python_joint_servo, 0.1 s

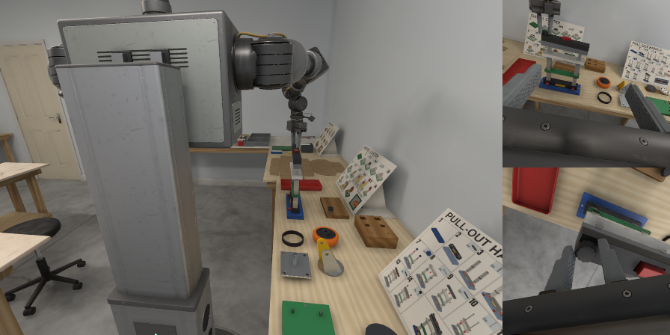R joints 97 26 -128 55 -64 25 -1, 650 -377 1077, -1 0 -100, -84 -55 1, 31. L joints 82 47 -119 111 12 25 -113, 469 72 1181, 0 -99 -16, -100 0 0, 110. Torso joints 926. Base. Camera -523 -279 1353, 94 11 -33, 11 -99 -2
right.servo_j([1.693, 0.452, -2.226, 0.957, -1.125, 0.431, -0.015])
right.gripper.move(0.031)
left.servo_j([1.438, 0.827, -2.071, 1.935, 0.216, 0.438, -1.973])
left.gripper.move(0.110)
torso.move(0.926)
base.move(0.000, 0.000, 0.000)

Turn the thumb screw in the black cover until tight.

right.servo_j([1.679, 0.454, -2.220, 0.959, -1.110, 0.414, -0.480])
left.servo_j([1.423, 0.820, -2.074, 1.922, 0.223, 0.443, -1.985])
torso.move(0.935)
